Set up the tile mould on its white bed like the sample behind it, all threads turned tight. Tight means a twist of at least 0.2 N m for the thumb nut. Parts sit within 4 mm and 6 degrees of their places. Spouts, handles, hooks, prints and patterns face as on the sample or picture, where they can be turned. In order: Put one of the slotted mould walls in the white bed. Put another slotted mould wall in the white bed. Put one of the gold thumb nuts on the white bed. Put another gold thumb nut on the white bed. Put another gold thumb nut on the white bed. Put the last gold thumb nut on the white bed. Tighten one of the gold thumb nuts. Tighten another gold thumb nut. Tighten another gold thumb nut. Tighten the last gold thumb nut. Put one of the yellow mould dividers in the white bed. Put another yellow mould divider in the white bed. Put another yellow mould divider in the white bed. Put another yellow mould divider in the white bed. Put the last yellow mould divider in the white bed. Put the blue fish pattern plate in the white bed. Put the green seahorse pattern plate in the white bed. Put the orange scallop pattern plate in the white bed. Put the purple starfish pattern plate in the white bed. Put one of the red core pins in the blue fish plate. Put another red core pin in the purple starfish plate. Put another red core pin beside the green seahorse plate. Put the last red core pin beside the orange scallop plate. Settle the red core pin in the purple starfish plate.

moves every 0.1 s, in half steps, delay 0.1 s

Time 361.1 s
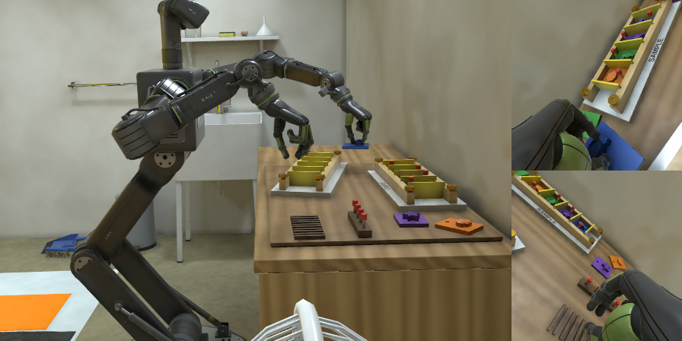C512 R523562605500600501600500507014t515532624i524561626m507562625r490540566l479539560e433546587 L586579743501600501418500557010t515471624i515438626m507455563r490457556l478458551e512515810

L431496419498502502500e505466466
L430498417e508472461
L430498417498502500500e509476457
L433496419498502500500e509476451
L433498419498502502500e509480447
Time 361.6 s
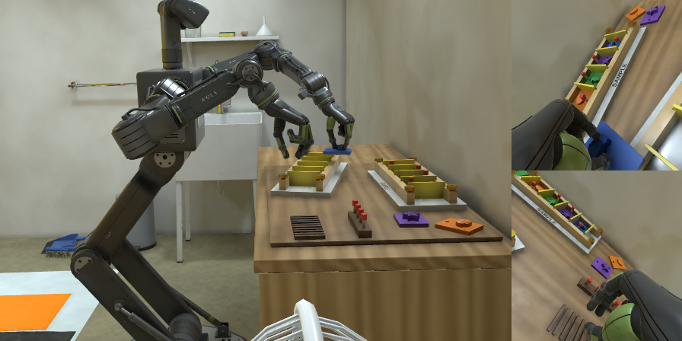C512 R523562605500600501600500507014t515532624i524561626m507562625r490540566l479539560e433546587 L567578720501600500419500558010t515471624i515438626m507455563r490457556l478458551e513506801

L431498419e509482441
L431498419500502500500
L433496419
L435498422498502500500
L439500430e502494436
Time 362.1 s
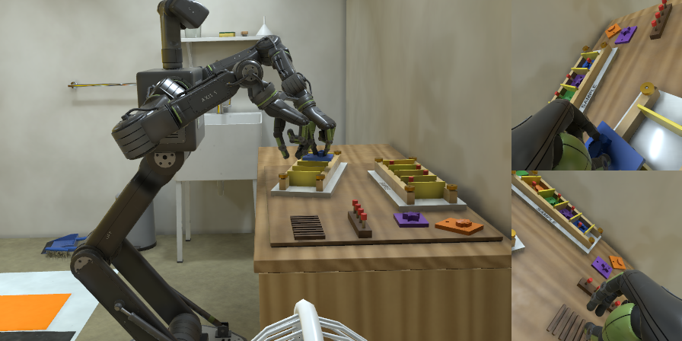C512 R523562605500600501600500507014t515532624i524561626m507562625r490540566l479539560e433546587 L549578697500600500420500560010t515471624i515438626m507455563r490457556l478458551e516502785

L454506449e500496447
L470508468500502500500
L485506487
hold
L498498502
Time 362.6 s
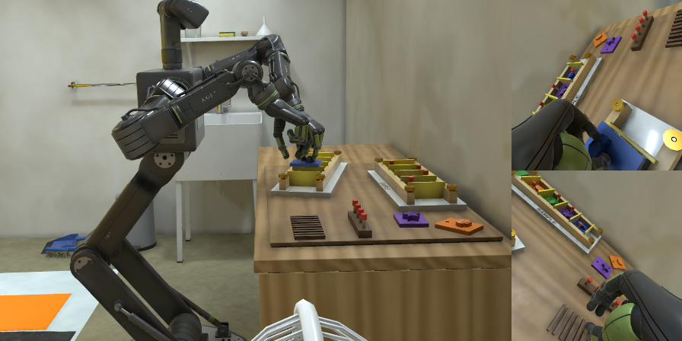C512 R523562605500600501600500507014t515532624i524561626m507562625r490540566l479539560e433546587 L540580686500600499421500561010t515471624i515438626m507455563r490457556l478458551e516502774

hold
hold
hold
L498506502502496498500
L497512503503494497500
L497512503
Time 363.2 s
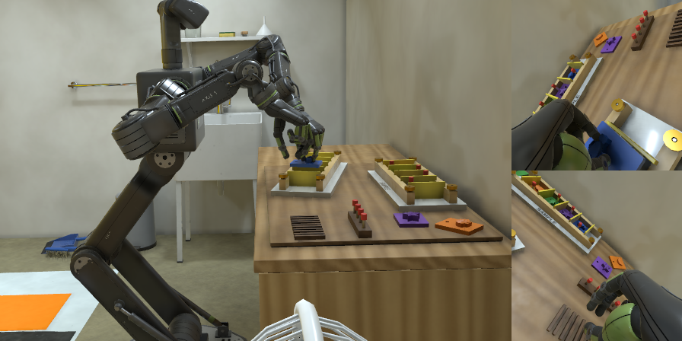C512 R523562605500600501600500507014t515532624i524561626m507562625r490540566l479539560e433546587 L541581686500600500420500560010t515471624i515438626m507455563r490457556l478458551e516502773

L498508502
L498508502
L498506502
hold
hold
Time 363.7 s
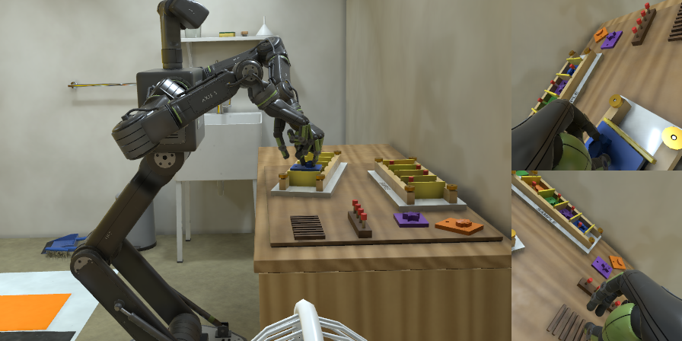C512 R523562605500600501600500507014t515532624i524561626m507562625r490540566l479539560e433546587 L540584686501600501419500559010t515471624i515438626m507455563r490457556l478458551e517503772

L496498501
hold
hold
hold
L499504504500500498500
L499510504501500496500
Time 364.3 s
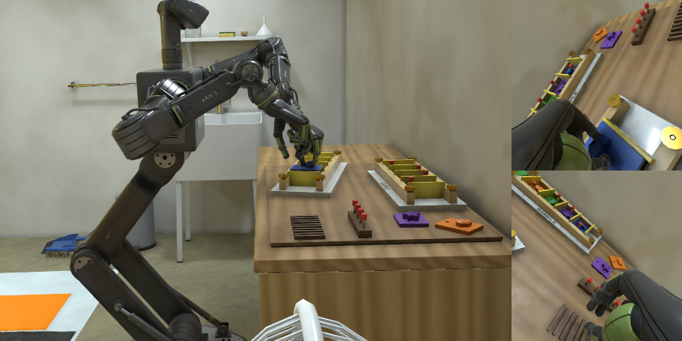C512 R523562605500600501600500507014t515532624i524561626m507562625r490540566l479539560e433546587 L540585686501600501419500559010t515471624i515438626m507455563r490457556l478458551e517504772

L498512502
L498508500500500498500
L498506502
L498506502
L498502502
